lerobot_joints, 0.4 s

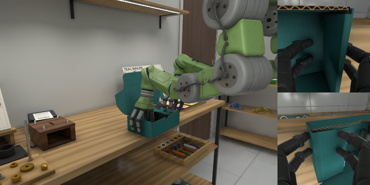R joints -4 -29 79 57 69 -133 -32, 453 -88 75, 0 33 -94, -1 94 33, 51, tips 18 -33 147, 18 35 147, -18 33 147, -18 -32 147. L joints -20 -13 70 41 32 -129 -25, 485 112 24, 1 26 -97, -1 97 26, 39, tips 18 28 147, 18 -28 147, -18 -29 147, -18 28 146. Torso joints 716. Base. Camera -120 741 377, 68 -70 -20, -72 -70 -1
{"right_j1.pos": -4.1, "right_j2.pos": -28.5, "right_j3.pos": 78.8, "right_j4.pos": 57.1, "right_j5.pos": 68.9, "right_j6.pos": -132.8, "right_j7.pos": -31.9, "right_grip.pos": 41, "right_thumb_x.pos": 18.4, "right_thumb_y.pos": -32.5, "right_thumb_z.pos": 146.8, "right_index_x.pos": 18.4, "right_index_y.pos": 34.5, "right_index_z.pos": 147.2, "right_middle_x.pos": -18.4, "right_middle_y.pos": 33.3, "right_middle_z.pos": 146.7, "right_ring_x.pos": -18.4, "right_ring_y.pos": -32.4, "right_ring_z.pos": 147.1, "left_j1.pos": -20.4, "left_j2.pos": -13.0, "left_j3.pos": 70.4, "left_j4.pos": 40.9, "left_j5.pos": 32.0, "left_j6.pos": -129.2, "left_j7.pos": -25.4, "left_grip.pos": 31, "left_thumb_x.pos": 18.5, "left_thumb_y.pos": 27.5, "left_thumb_z.pos": 146.7, "left_index_x.pos": 18.4, "left_index_y.pos": -27.8, "left_index_z.pos": 146.6, "left_middle_x.pos": -18.4, "left_middle_y.pos": -28.7, "left_middle_z.pos": 146.6, "left_ring_x.pos": -18.4, "left_ring_y.pos": 27.8, "left_ring_z.pos": 146.3, "t1.pos": 716.5, "forward.pos": 0.0, "left.pos": 0.0, "turn_left.pos": 0.0}

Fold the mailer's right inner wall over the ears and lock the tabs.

{"right_j1.pos": -16.8, "right_j2.pos": -23.4, "right_j3.pos": 74.2, "right_j4.pos": 54.3, "right_j5.pos": 48.3, "right_j6.pos": -133.5, "right_j7.pos": -24.2, "right_grip.pos": 25, "right_thumb_x.pos": 18.4, "right_thumb_y.pos": -25.5, "right_thumb_z.pos": 145.4, "right_index_x.pos": 18.4, "right_index_y.pos": 22.7, "right_index_z.pos": 145.0, "right_middle_x.pos": -18.4, "right_middle_y.pos": 21.4, "right_middle_z.pos": 144.7, "right_ring_x.pos": -18.4, "right_ring_y.pos": -23.2, "right_ring_z.pos": 145.0, "left_j1.pos": -20.5, "left_j2.pos": -12.8, "left_j3.pos": 69.4, "left_j4.pos": 40.7, "left_j5.pos": 31.4, "left_j6.pos": -128.4, "left_j7.pos": -25.6, "left_grip.pos": 40, "left_thumb_x.pos": 18.5, "left_thumb_y.pos": 27.8, "left_thumb_z.pos": 146.7, "left_index_x.pos": 18.4, "left_index_y.pos": -38.5, "left_index_z.pos": 149.4, "left_middle_x.pos": -18.4, "left_middle_y.pos": -36.1, "left_middle_z.pos": 147.8, "left_ring_x.pos": -18.4, "left_ring_y.pos": 27.2, "left_ring_z.pos": 146.6, "t1.pos": 715.8, "forward.pos": 0.0, "left.pos": -0.1, "turn_left.pos": 0.0}
